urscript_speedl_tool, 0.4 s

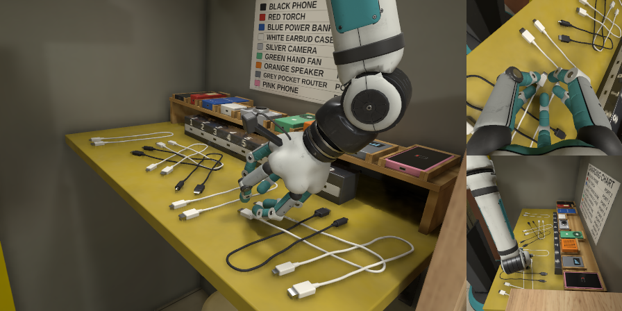R 56 249 499, -48 76 43, 81 20 55, 32, tips 0 -24 146, 23 -7 146, 14 19 147, -14 19 146, -23 -7 146. Base. Camera 300, 2 34 94, 100 -5 0

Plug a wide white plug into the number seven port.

speedl(in_tool([-0.002, 0.005, 0.017, -0.01, 0.00, 0.00]), a=5)
rq_move(203)
set_thumb([0.000, 0.000, 0.000])
set_index([0.000, 0.000, 0.000])
set_middle([0.000, 0.000, 0.000])
set_ring([0.000, 0.000, 0.000])
set_little([0.000, 0.000, 0.000])
set_base([0.000, 0.000, 0.000])
